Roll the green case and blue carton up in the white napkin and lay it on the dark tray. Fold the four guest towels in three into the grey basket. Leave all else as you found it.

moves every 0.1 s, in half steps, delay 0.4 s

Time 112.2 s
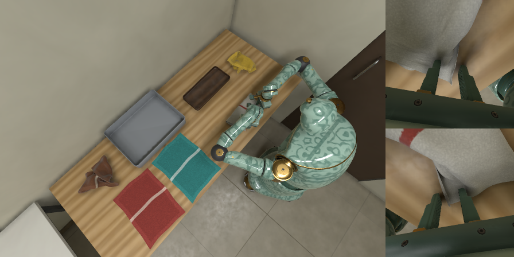C571 R603792385500600501473499596027e657744432 L576793350500600500598501478027e529750298

L498504499
R500504500500500500495 L498504499498500499494
R501504503 L498504499
R501504503498500499495
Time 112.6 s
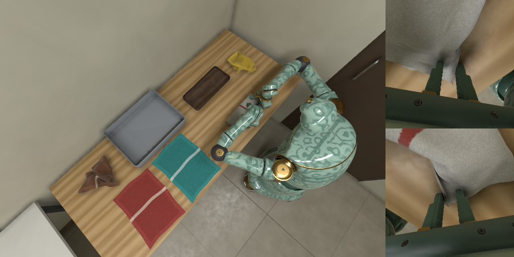C571 R602792386500600500473500596014e657744432 L575793350499600500598501478014e529750298

L496506499500500500495
R499504502
hold
L498506499
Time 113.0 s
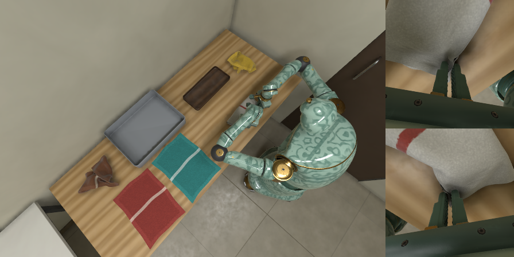C571 R602792386500600501473499596002e658743432 L575793350500600500598500478008e529750298

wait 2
R501494503500498500500 L496494499498502499500
R501482504500494500500 L494482500498506499500
R501468504500490500500 L491468501500510500500
R503458505500486500500 L490456499500512500500
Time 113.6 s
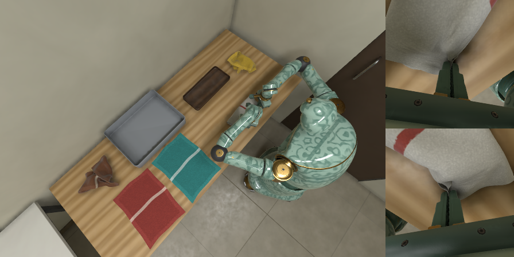C571 R602792386500600500473500596002e658744432 L575793350500600500598501478002e529750297

R499454508500484500500 L485454499500516500500
R498456512501482498500 L484456503500518500500
R498458514500478500500 L481456506500522500500
R496458518500476500500 L477456507500524500500
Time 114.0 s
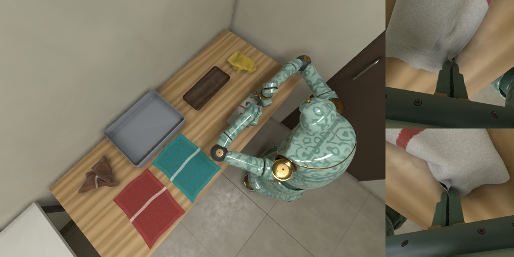C571 R602789387500600500470500595002e658741432 L573789351500600500597500474002e528747297

R496458520500474500500 L474460508500526500500
R491460520502476501500 L474462508500524500500
R489464520500478500500 L475464513500522500500
R487468521500480500500 L474466515498520499500e506474502
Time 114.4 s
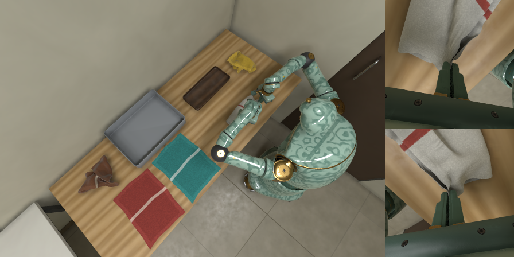C571 R602780389500600500457500590002e660734432 L570780351500600500592500462002e528740295

R484468524500482500500 L472468516497518501500e505478504
R483470526503482499500 L470470520499516502500
R481472527503484499500 L468472521499516502500
R478474529503486499500 L468474521500514500500
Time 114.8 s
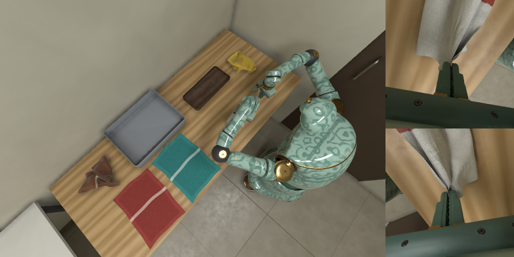C571 R600771393500600500442500581002e661728431 L564771353500600501584500446002e529733293

R481482525500490500500 L473480518499510502500
R487488519500494500500 L479488512499506502500
R496494513 L488494504
hold
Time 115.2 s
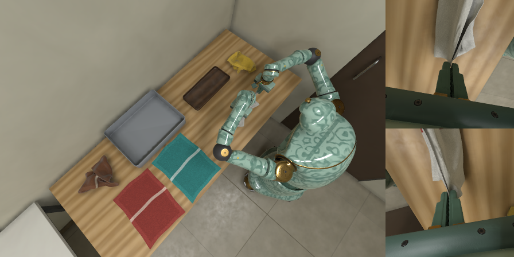C571 R596765398500600500431500573002e661723429 L558765358500600500576500435002e530728294

hold
hold
hold
R494500511 L490500505
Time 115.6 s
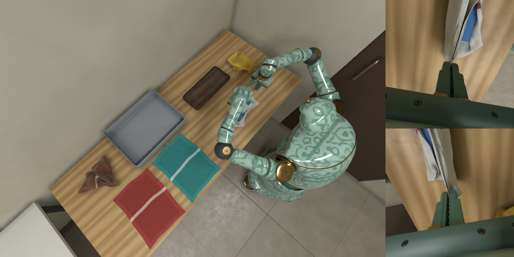C571 R593762402499600499427501569002e659721428 L554762361501600501572500431002e532725296

R483498520 L480500515
R474498529 L470500526
R467498536 L464500532
R462502538 L461500536
R462506538504500499500 L459506535
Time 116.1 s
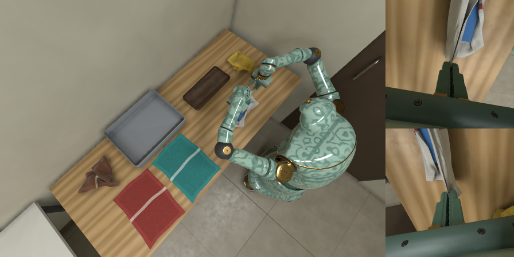C571 R591762403499600499427500569002e659721428 L553762363501600501573500431002e532725296

R464516539 L460516533
R467524537 L462524532499500502500
R467530536 L465530531
R470534532 L465532529
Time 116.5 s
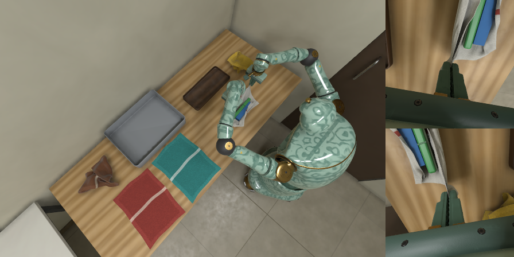C571 R584762410500600499427501569002e655720425 L546762370501600500573500431002e534724300

R473536531 L468536527
R474538527 L471536524
R477540526 L474540521
R480542523 L475542519
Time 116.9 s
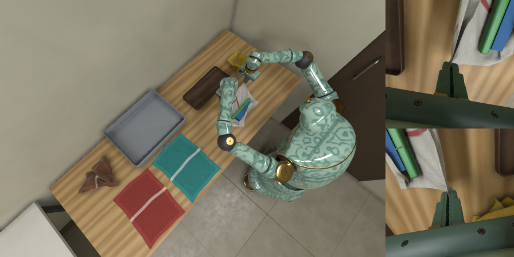C571 R576767417500600499427500568002e649722423 L538767377501600500572499431002e536725306

R482540522 L479542518
R485540520 L480538515
R486536517 L483536513
R489536515 L486534512
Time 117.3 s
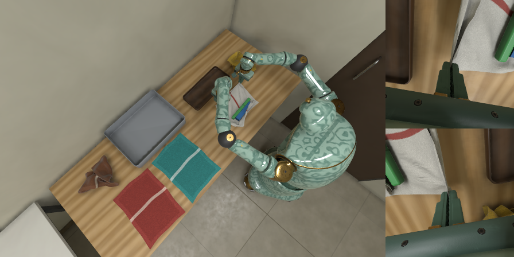C571 R571775422500600499427500568002e643727421 L533775382501600500572500431002e537729311

R489534513 L487534508
R492532512 L489532507
R495526509 L489528507
R495524509 L492522506
